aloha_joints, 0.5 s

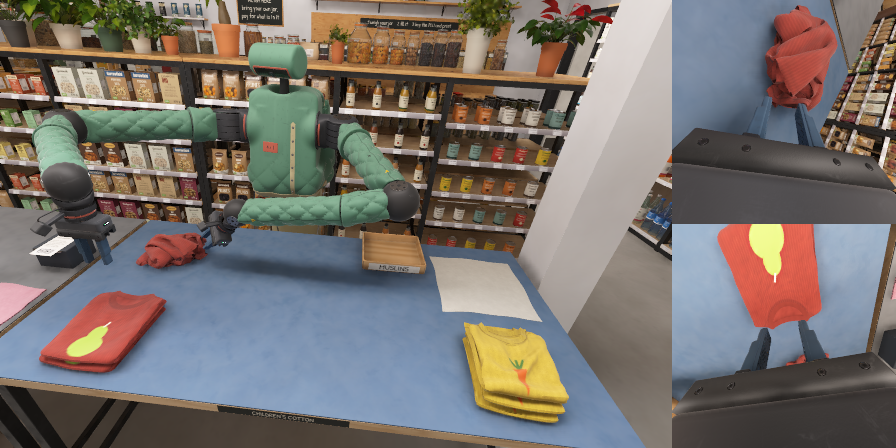R joints 98 52 -97 98 -86 88 -134, 817 -323 211, 0 0 -100, -1 -100 0, 40. L joints 83 26 -101 120 89 -36 36, 526 -189 94, -20 -69 -70, -72 -38 58, 34. Torso joints 650. Base. Camera 1426 316 711, -87 -5 -49, -9 100 5
[1.455, 0.457, -1.770, 2.096, 1.561, -0.631, 0.636, 0.31, 1.702, 0.915, -1.697, 1.710, -1.503, 1.532, -2.346, 0.36, 0.650, 0.000, 0.000, 0.000]

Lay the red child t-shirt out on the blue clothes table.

[1.374, 0.477, -1.743, 2.074, 1.619, -0.553, 0.808, 0.31, 1.702, 0.915, -1.697, 1.710, -1.503, 1.532, -2.347, 0.36, 0.650, 0.000, 0.000, 0.000]
